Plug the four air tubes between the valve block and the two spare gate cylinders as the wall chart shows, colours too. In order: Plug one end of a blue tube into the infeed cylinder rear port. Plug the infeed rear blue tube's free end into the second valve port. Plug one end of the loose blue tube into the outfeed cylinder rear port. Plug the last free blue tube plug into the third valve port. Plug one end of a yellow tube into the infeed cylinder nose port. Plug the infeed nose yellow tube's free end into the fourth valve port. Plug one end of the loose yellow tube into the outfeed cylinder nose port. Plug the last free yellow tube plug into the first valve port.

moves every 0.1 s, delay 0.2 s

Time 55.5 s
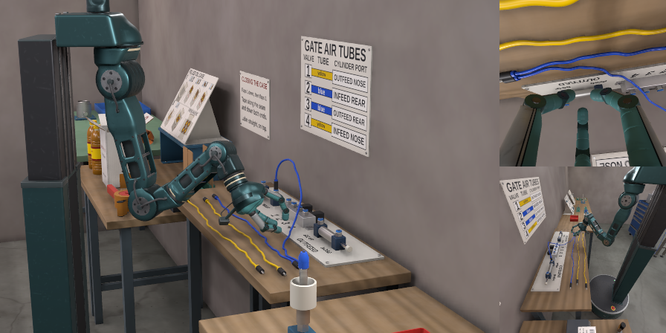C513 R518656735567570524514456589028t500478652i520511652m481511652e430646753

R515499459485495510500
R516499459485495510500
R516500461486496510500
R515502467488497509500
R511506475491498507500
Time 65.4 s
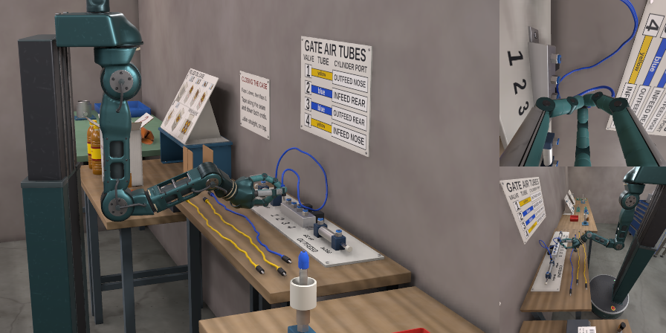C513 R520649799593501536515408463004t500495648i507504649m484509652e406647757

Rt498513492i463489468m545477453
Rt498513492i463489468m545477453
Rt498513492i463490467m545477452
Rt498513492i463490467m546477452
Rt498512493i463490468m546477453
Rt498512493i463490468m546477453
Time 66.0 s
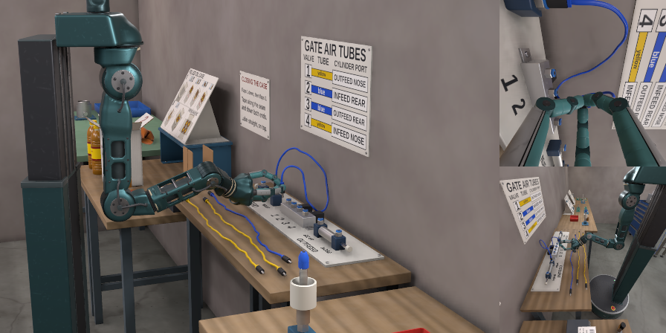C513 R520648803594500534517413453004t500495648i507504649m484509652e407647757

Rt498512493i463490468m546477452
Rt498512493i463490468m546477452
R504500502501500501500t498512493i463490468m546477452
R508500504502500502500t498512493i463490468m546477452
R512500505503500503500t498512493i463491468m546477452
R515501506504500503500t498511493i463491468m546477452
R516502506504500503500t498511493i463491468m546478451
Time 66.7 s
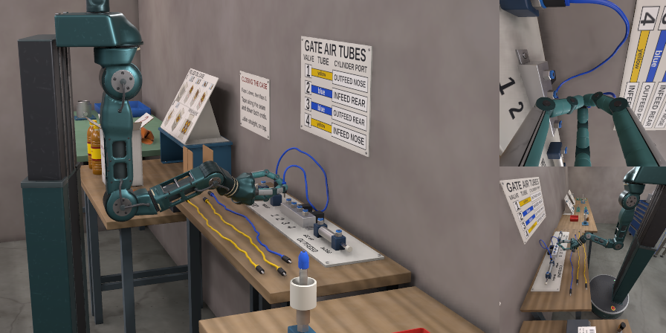C513 R522648804594501534518414452004t500494648i507504649m484509652e409647758

R515504506504499503500t498511493i463491468m546478451
R511507504503499502500t498511493i463491468m546478451
R506510502502500501500t498511493i463491468m546478451
R502510501t498511494i463491468m546478451
R500508501t498511494i463491468m546478451
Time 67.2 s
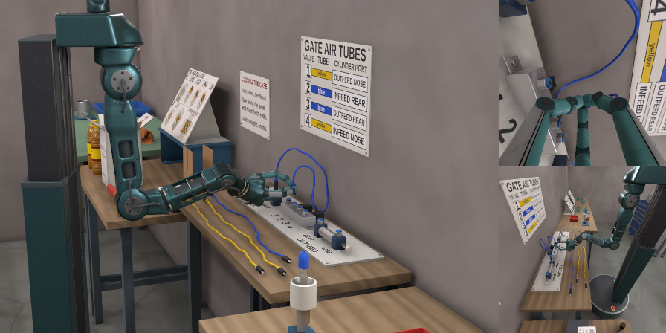C513 R529650806594503535522419446005t500494648i507504649m484509652e416647760

R499507500t498511494i463491468m546478451
R500506500t498511494i463491468m546478451
R500504500t500523481i466481465m542476462
hold
hold
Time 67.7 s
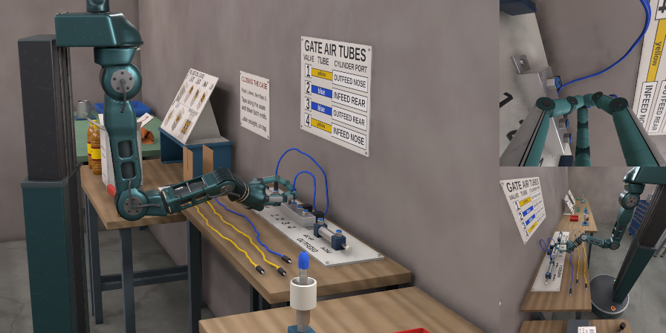C513 R529654806594502534522419446005t500494648i507504649m484509651e416647760

hold
Rt500521483
hold
R500505500
R500509500499500502500
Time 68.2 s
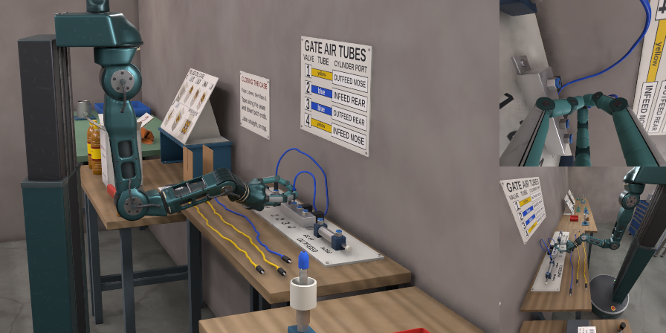C513 R529654806594502534522419446004t500495647i507504649m484509652e416647760

R499512500499500503500
R498514500499500504500
R499513500499499504500
R499515500
R499517500499500505500t500520484i467481466m543475460
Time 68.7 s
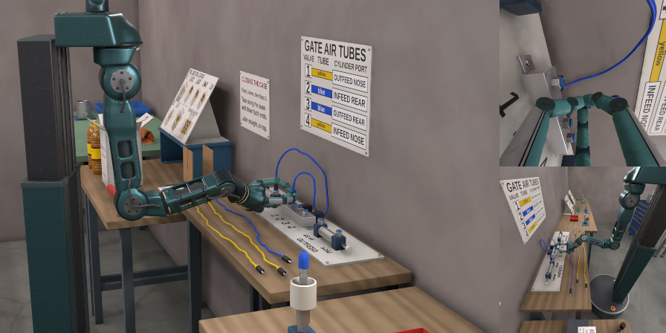C513 R529655806594503534523419446004t500495647i506504649m483510652e416647760

R498519501t500521483m543475461
R498520501
R499518501499499505500
R499517500
hold
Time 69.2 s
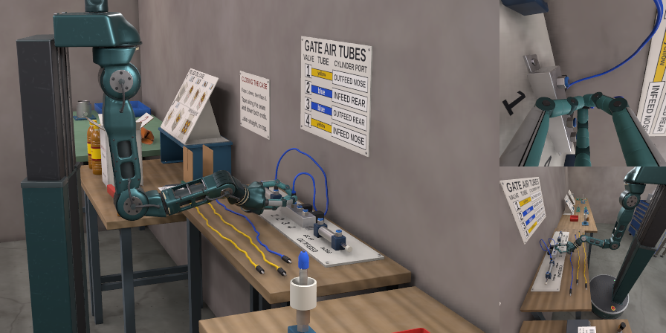C513 R529657806594505534524419446004t500495647i506504649m483510652e416647760

R498515500499500504500
hold
hold
R499509500500500501500
R500504500501500498500
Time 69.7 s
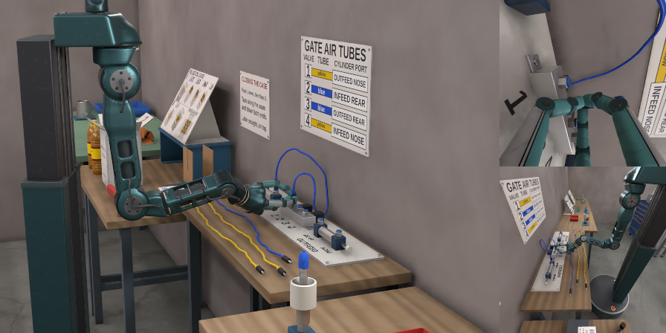C513 R529658806594506534524419447004t500495647i506504649m483510652e416647760

R500500500501500498500
R500497500
hold
hold
R500500501
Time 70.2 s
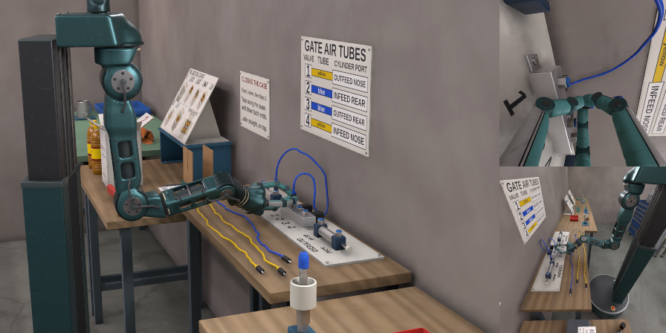C513 R529657806594504534523418447004t500495647i506503649m483510652e415648759

R500503501
R500504501
hold
hold
R499504500t500512492i481489485m525485484
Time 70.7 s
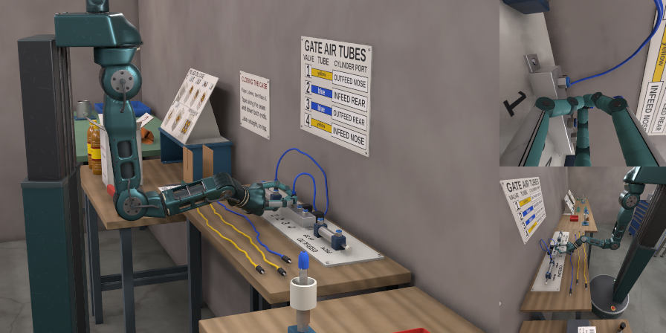C513 R529657806594503534522419446004t500495647i506503649m483510652e415647759

Rt500500501i499500500m501500500
R498503500t500499500i501500500m499500500
R497502500t500498500i501501500
R497499499t500498499i501500499m499500499
R494496498t500498499i501501499m499501499
R485495494t500492502i507504501m497502500
R477495489499499500500t500489504i509505502m498501500
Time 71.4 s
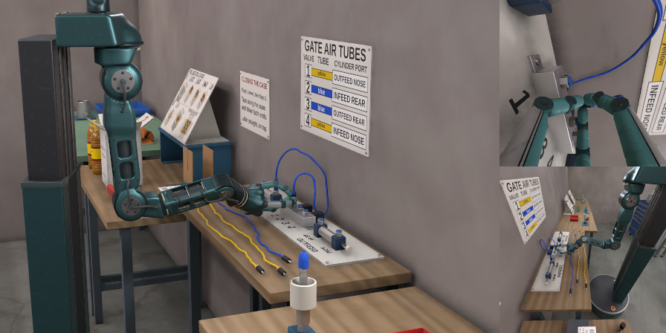C513 R528658806594503534522419446009t500493647i509505650m481511653e414648759

R478497482494497498500t500489504i508505502m500500501
R484497477489496497500t500493503m501499500
R492499475485495496500t500496502i503502501
R497499475483494496500
R500500475482493497500t500498501
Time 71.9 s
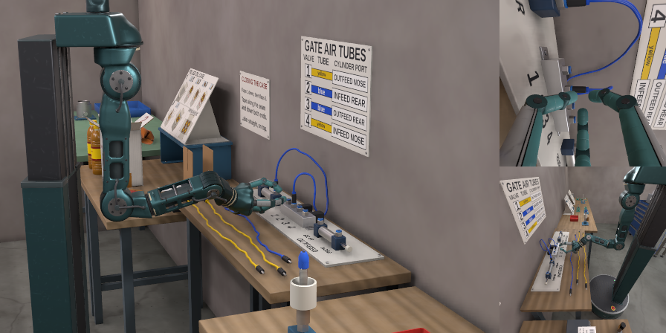C513 R519656799593504537523414454025t500481651i517510652m480512653e405647757

R501500475482493498500
R501499475482494498500
R500499475482494498500
R500499475483494498500
R500500475483494499500
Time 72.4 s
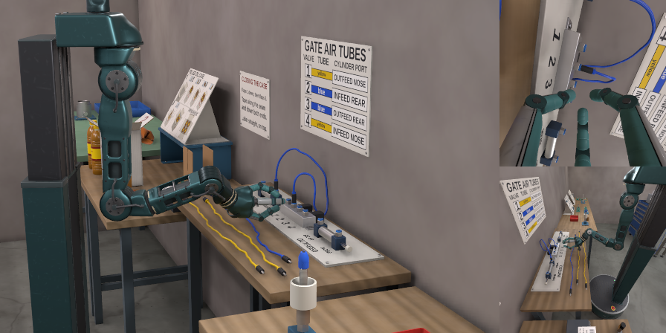C513 R518656787588513546522404485028t500478652i519511652m480511652e407647759

R501499475482494499500
R501499475482493500500
R500499475482493501500
R500499475482494501500
R500499475482494501500
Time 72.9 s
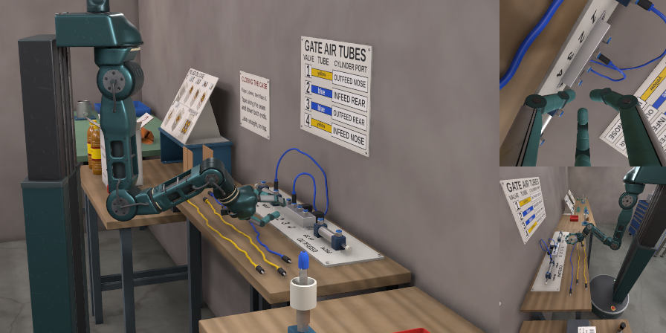C513 R517656774582526550520404518028t500478653i519511652m480511652e413648759

R500499475482494501500
R501498475482494502500
R501499476482494503500
R501499475482494503500
R500499475482494503500
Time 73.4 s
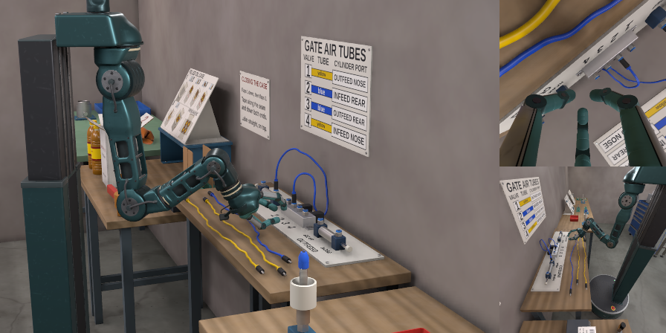C513 R517656761576544548518415550028t500478653i519511652m480511652e421647757

R500499475482495504500
R500499475482495505500
R501499475483494505500
R501499474483494506500
R501499473482495506500
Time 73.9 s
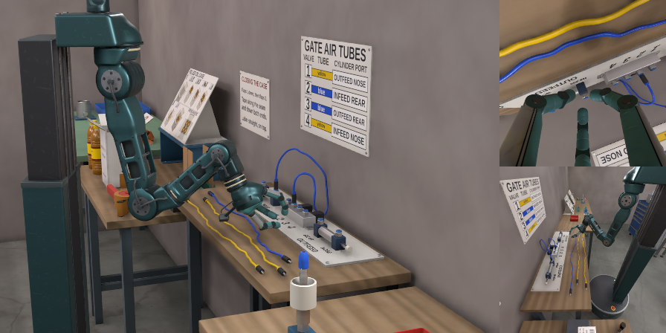C513 R517656748568563538517436575028t500478653i519511652m480511652e429646754

R500499474482495506500
R500499474483495507500
R500499473483495507500
R501499472483495508500
R501500471484496508500
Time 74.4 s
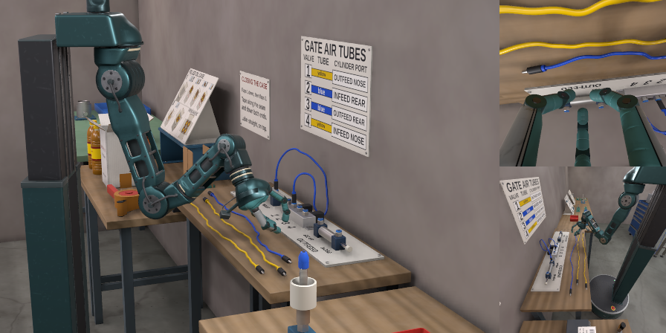C513 R516656734556580523514464592028t500478653i519511652m480511652e436644752

R501500473485496508500
R500502476487497507500
R500506483490497506500
R500509488493498504500
R500507494
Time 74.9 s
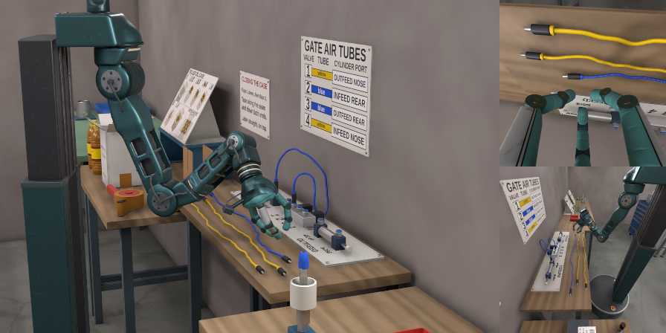C513 R516656719543590504509491599028t500478653i519511652m480511652e442642750

hold
R500501500
hold
hold
hold
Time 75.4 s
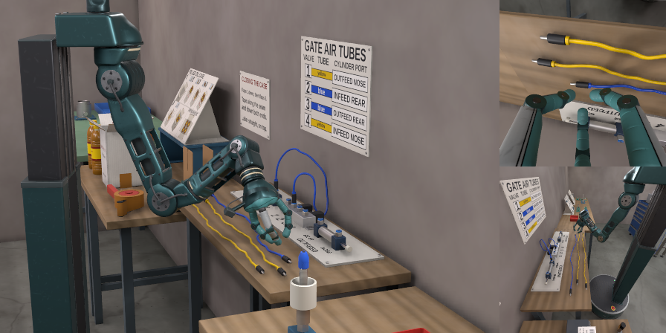C513 R516659716540592499507498600028t500478653i519511652m480511652e442642750

R503503500500500506500
R506506499500500511500
R509509498500501515500
R510512498500501517500
R510513498500500518500
R508513499500500516500
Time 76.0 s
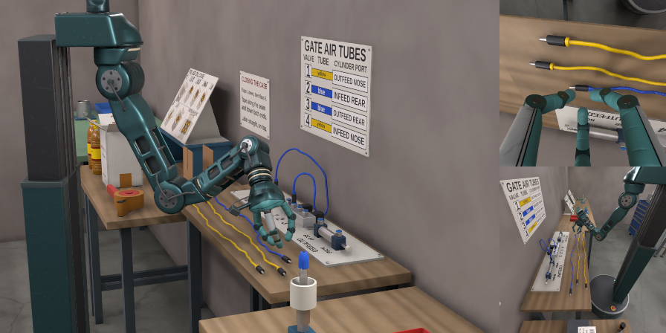C513 R518661715527596499508499600028t500478653i519511652m480511652e448639749

R505514499500500513500
R503516500500500510500
R501515500
R500513500
R500507500500500500500
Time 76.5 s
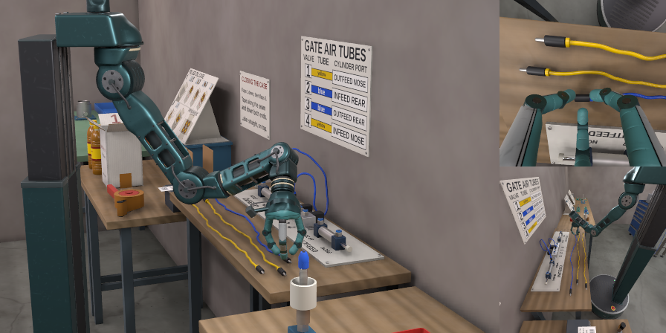C513 R520669715501600499509500600028t500478653i519511652m480511652e460632747

hold
hold
Rt500503500i498499500m502499500
Rt500505500i496498500m504498500
R500502500
Rt500505500i496498500m504498500
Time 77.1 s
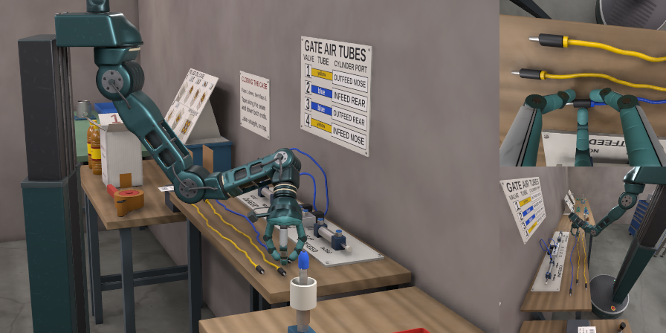C513 R521672715500600499509501600027t500478653i519511652m481511652e460632747

Rt500505500i496498500m504498500
Rt500503500i496498500m499500500
Rt500501499i499500499m501499499
Rt500514492i483490489m518489489
Rt500526483i469482475m534480474
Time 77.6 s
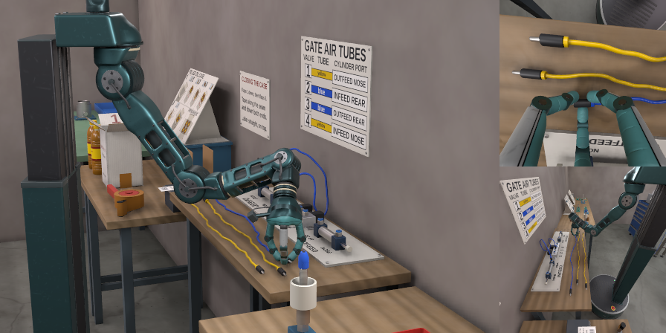C513 R521672715500600499509501600018t500484653i514508653m484509653e460632747

Rt500533476i461478462m542476461
Rt500527480i467481467m541476462
Rt500524482i468482468
hold
hold
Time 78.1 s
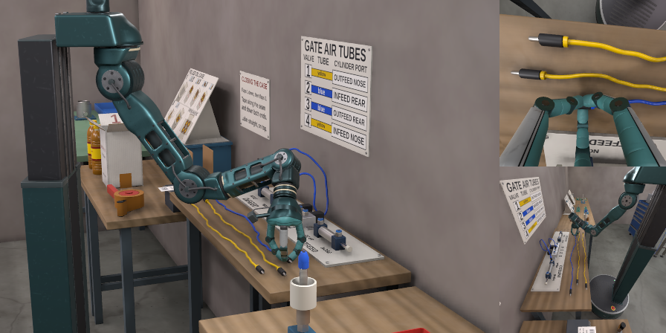C513 R521672715500600499509501600005t500494647i506504648m484509652e460632747

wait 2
R500488501500500499500
R501477503502501497500
R502475507505502493500
R502483510509503490500
R503490512511505487500
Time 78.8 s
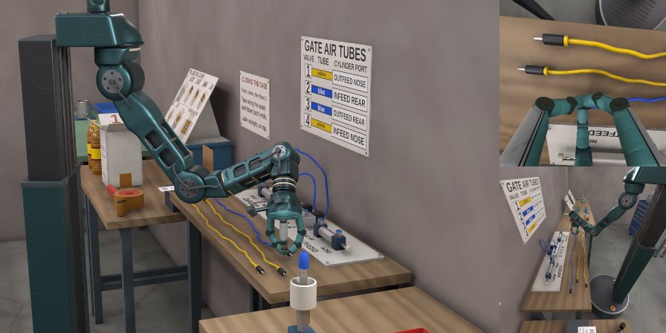C513 R521667716503600501510499600005t500494647i506504648m484509652e461632747

R504493513512506487500
R504495513513506487500
R504495514514506487500
R503495513514507488500
R503494513514507489500
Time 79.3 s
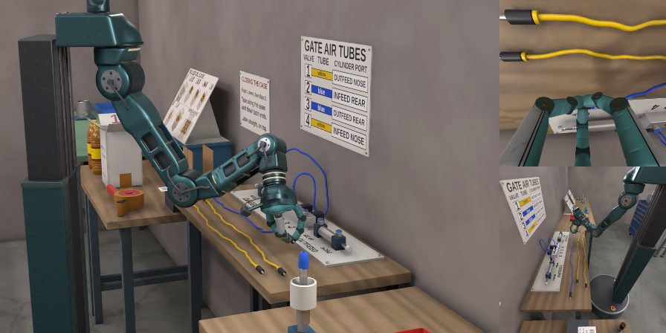C513 R523662723526595519515476596005t500494647i506504648m484509652e456634746

R503495513514508489500
R503495513515508489500
R503496513515508490500
R504495512515508491500
R504496512516508492500
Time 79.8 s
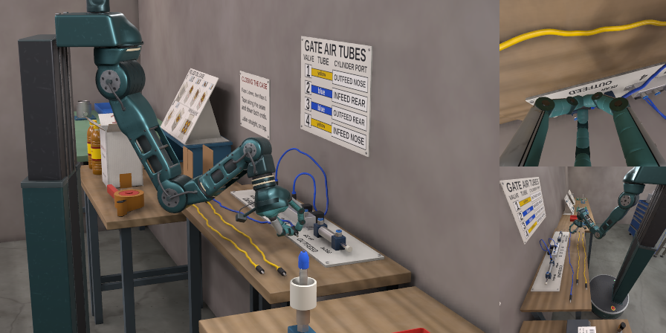C513 R526659730548580536520450584005t500494647i506504648m484509652e450638745

R503496512516508492500
R503496513516509493500
R503496513516509493500
R504496513516509494500
R503496512516509494500
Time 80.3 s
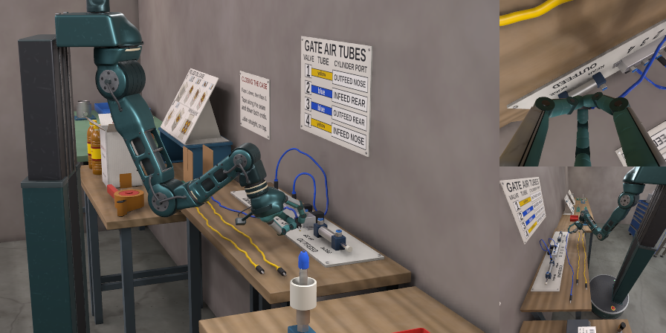C513 R528656737565560547523426563005t500494647i506504648m484509652e444640745

R503496512517509495500
R503496512517508495500
R504496512517508496500
R504496513517508497500
R503497513518509497500
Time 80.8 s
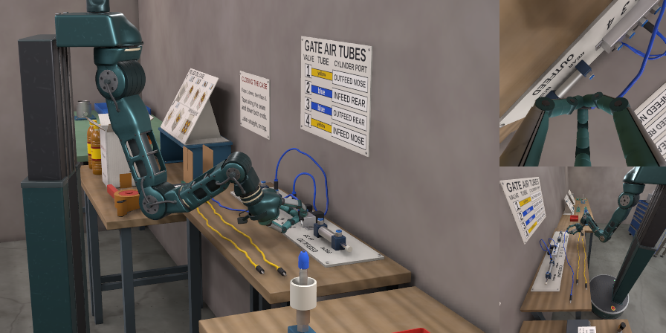C513 R530653743577539550522409536005t500494647i506504648m484509652e437643747

R503496513518508497500
R503496512518508498500
R504496512517508499500
R504497512517508499500
R504496512518507499500
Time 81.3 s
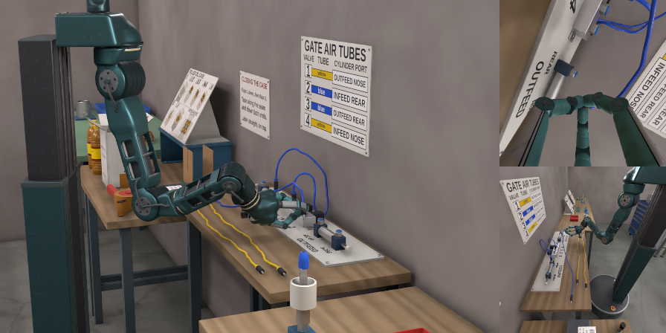C513 R533651749586520547521402502005t500494647i506504648m484509652e432645749

R503496512518507500500
R503496512518507500500
R503496512517506501500
R503497510515505501500
R503497508512504501500
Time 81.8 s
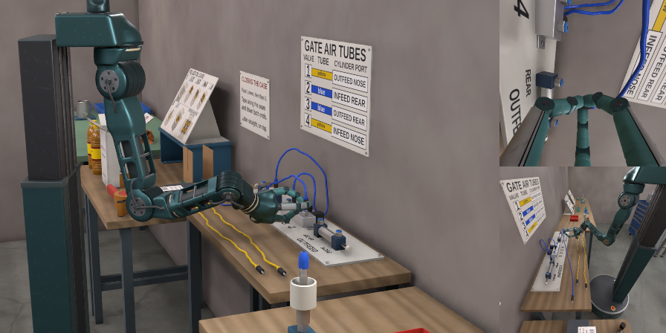C513 R535648755592506539519407469005t500494647i506504648m484509652e427646752

R502498506509503500500
R500499503506502500500
hold
R500500500
hold
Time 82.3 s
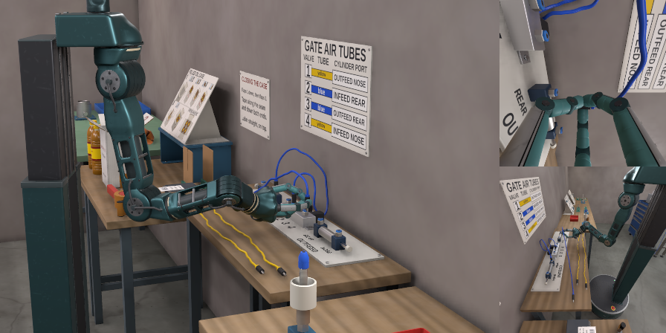C513 R536647758594500534517414453005t500494647i506504648m484509652e425646754

hold
hold
R504500502499500500500
R509501504
R514503506
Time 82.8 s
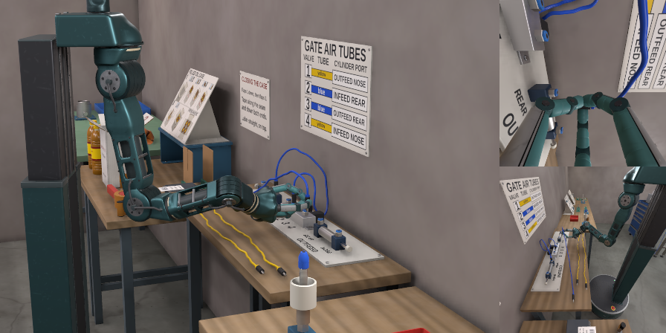C513 R536647758594500534517414453005t500494647i506504648m484509652e425646754

R517504506
R517505506499500501500
R515507506
R511510504
R506512503
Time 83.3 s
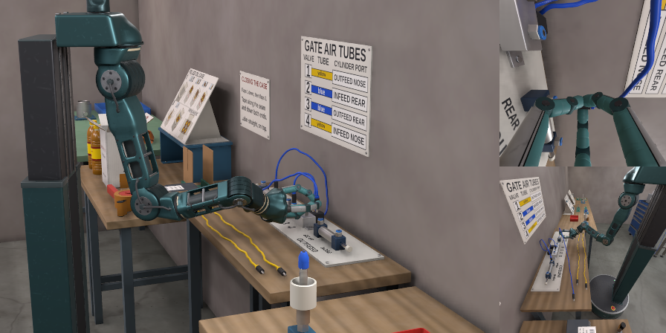C513 R543649761594501534518413454005t500494647i506504648m484509652e430645753

R501510501
R500508500
R500506499
R500505500
R500504500
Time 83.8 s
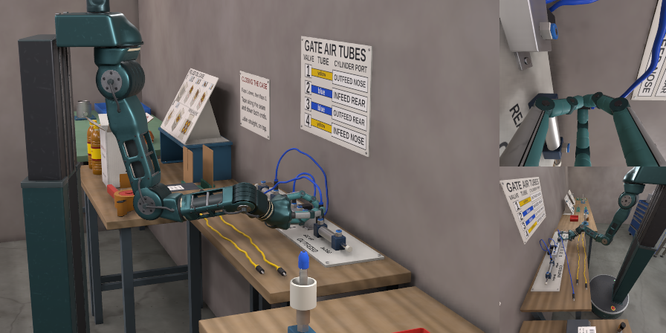C513 R546654762594501534518413454004t500495647i506504648m484509652e432645753

hold
hold
R500506500
R500509500500500502500
R499512501500500503500
R499514501500500504500
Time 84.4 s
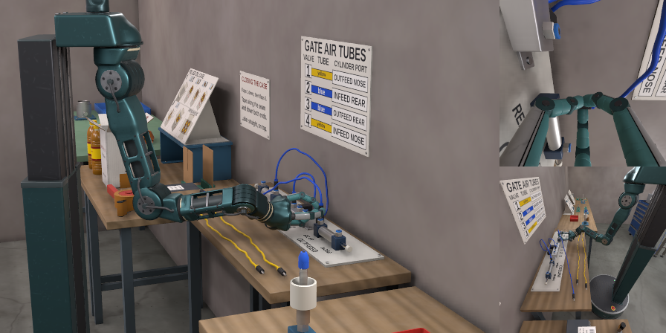C513 R546655762594500534517413454004t500495647i506504648m484510652e432645753

R500514501500500504500
R499515501
R499517502500500504500
R499519502500500505500
R499520501
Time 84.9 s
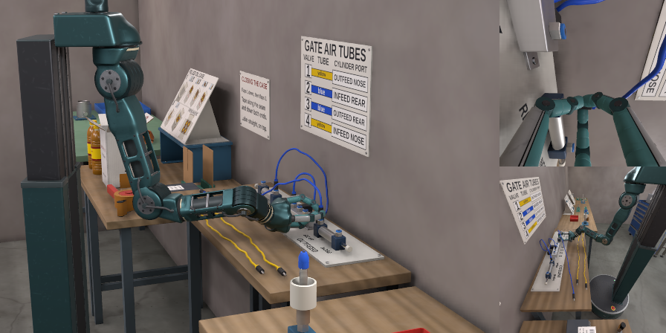C513 R546656762594502534518413455004t500495647i506503648m483510652e432645753

R499520501t500522483i469482469
R499517501500500505500
hold
hold
R499510501501500501500
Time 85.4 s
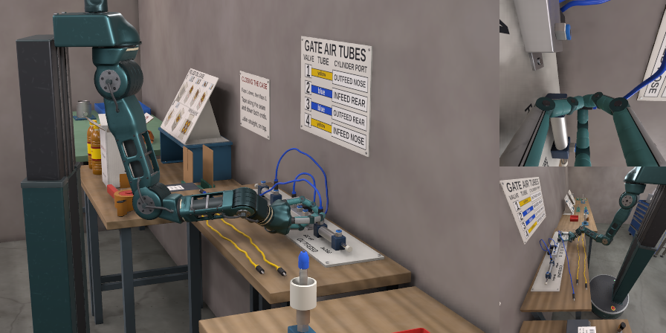C513 R546658762594503534519413455004t500495647i506503648m483510652e432645753

R500504501501500499500
R500500501501500499500
R500497500
hold
hold
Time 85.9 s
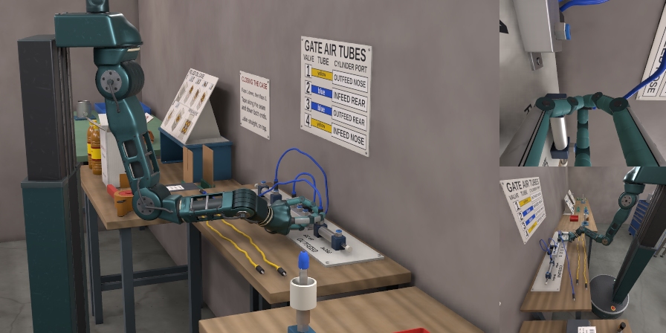C513 R546658762594501534517413454004t500495647i506503648m483510652e431645753

R500500501
R500503501
R500504501
hold
hold
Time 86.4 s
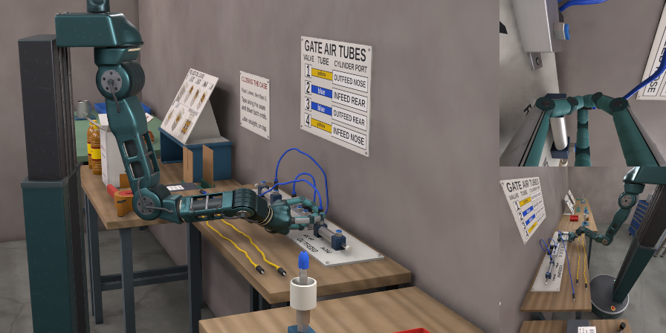C513 R546658762594501534517413454004t500495647i506503648m483510652e431645753

R499504501t500519486i472484473m539477467
Rt500506496i486492489m525485484
R498503500t500489504i506503502m505497498
R497502500t500483506i513508505m498501501
R496500500t500483505m497502500
R493498499t500486504i513507504
R484495496t500496501i505503501
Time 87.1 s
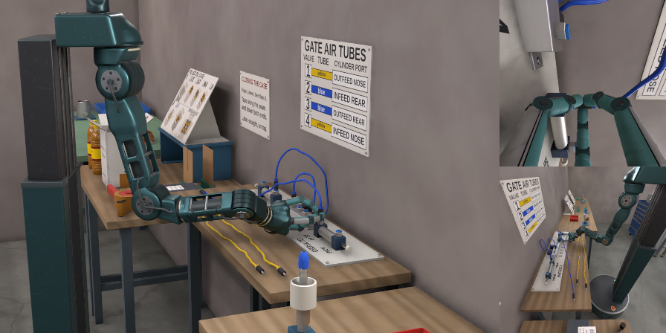C513 R545658762594501534517413454012t500488649i510506649m482510653e431645753

R475495495500500501500i501501500
R468496505503501504500t500502499m501500500
R466497517506503508500
R467498531508505512500t500501500
R469499539508506514500
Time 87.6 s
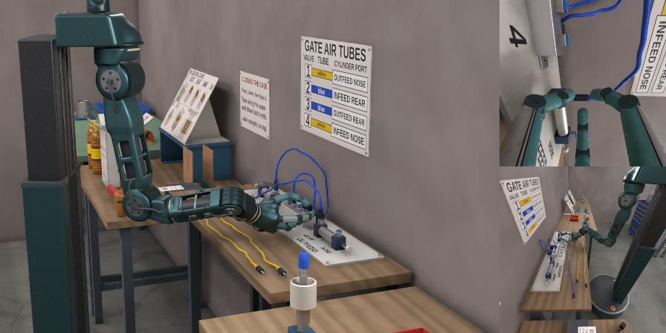C513 R536656762594503533519414453030t500477653i520511653m480512652e423647755

R470499542508506515500
R470499542509506515500
R470499542510507515500
R469500542509507515500
R470499542509507515500
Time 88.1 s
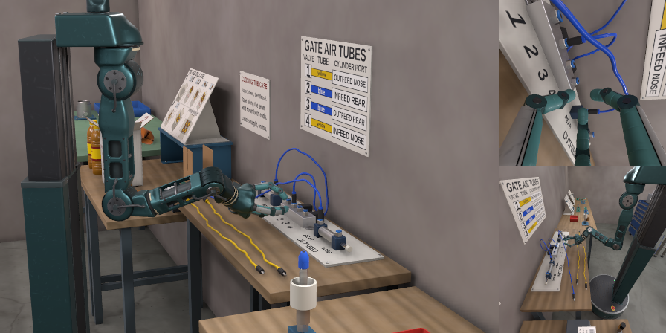C513 R520656780594522525533428439028t500478653i520511653m481511652e407647759

R470499543509507515500
R470499543509507515500
R469500543509507515500
R470499542510508515500
R470499543510508515500
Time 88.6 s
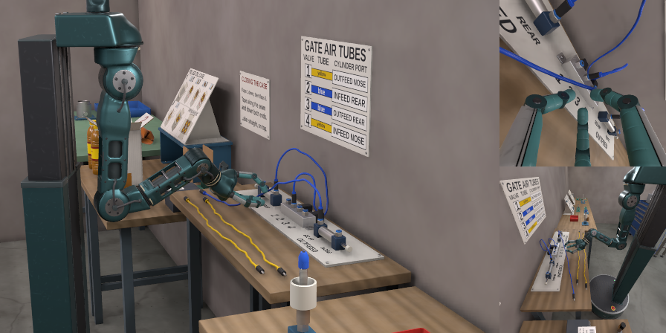C513 R504656802589542518540449424028t500478653i520511653m481511652e403647755

R470499543509507515500
R470500542509507515500
R470500542509508515500
R470500542510508515500
R470499541510507515500
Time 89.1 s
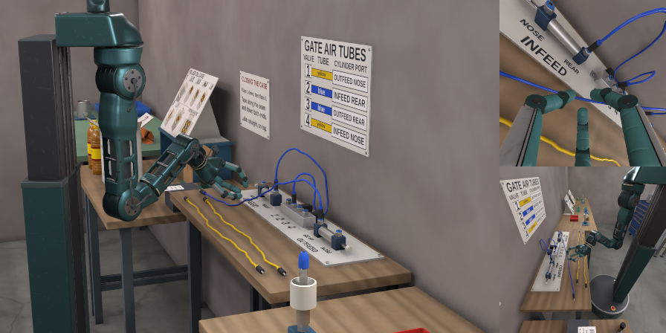C513 R489656824578561515538472412028t500478653i520511653m481511652e411647757

R471499540510507515500
R471499540509507515500
R472500540509507516500
R472500540510506516500
R473500539510506515500
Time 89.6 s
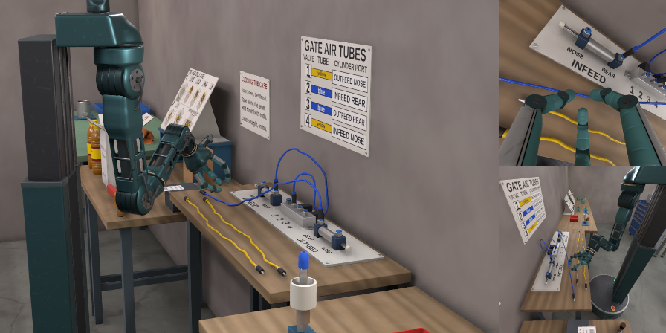C513 R473656845562577517530497405028t500478653i520511653m481511652e418647769

R473499538509506515500
R473499537509506515500
R475500534508506514500
R479502530507505513500
R484506522506503510500
